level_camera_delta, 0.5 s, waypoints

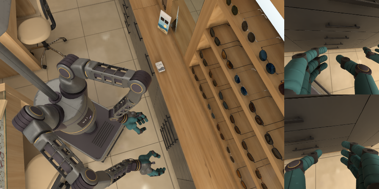R 139 1732 70, 74 67 9, 12 0 -99, 76, tips 0 -54 232, 37 51 235, 0 51 235, -37 50 235. L 6 1642 379, 62 78 -4, 16 -18 -97, 33, tips 0 32 232, 37 -30 235, 0 -29 235, -37 -30 234. Camera 1883, 0 93 38, 100 0 0

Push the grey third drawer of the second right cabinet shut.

done
